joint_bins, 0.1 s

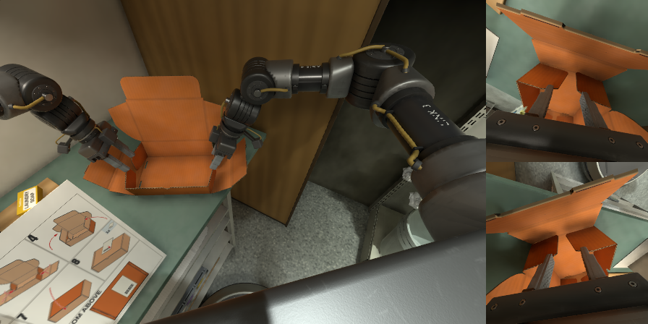R joints 86 20 -97 93 -57 2 87, 540 -28 864, 4 43 -90, -97 23 7, 49. L joints 92 32 -109 69 -63 32 33, 596 239 865, -13 -41 -90, 98 -16 -7, 49. Torso joints 698. Base. Camera 119 -18 1387, 59 -14 -79, -23 -97 0

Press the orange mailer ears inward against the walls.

128 127 127 127 129 126 125 93 127 128 129 129 130 126 128 94 128 128 128 128
